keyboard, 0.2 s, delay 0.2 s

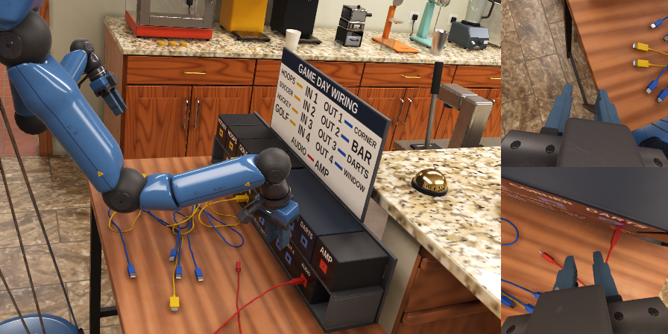R 165 716 1081, 21 95 22, 75 -2 -66, 25. L -345 706 1732, 59 81 -8, -10 -2 -99, 34. Base. Camera 1662, 6 44 89, 99 -14 0

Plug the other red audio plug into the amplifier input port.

R> a13 r1 w10 k1 q8
